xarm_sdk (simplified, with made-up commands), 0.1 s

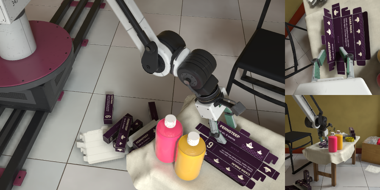R 866 -400 346, 46 -4 -89, -49 -85 -21, 49. Camera 699 -933 1028, -11 68 -72, 99 15 -1
arm.set_servo_cartesian([865.7, -399.9, 346.0, -166.6, -24.4, -35.5])
arm.set_gripper_position(330)

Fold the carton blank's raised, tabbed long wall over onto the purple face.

arm.set_servo_cartesian([864.2, -403.7, 344.8, -177.5, -25.2, -35.0])
arm.set_gripper_position(484)
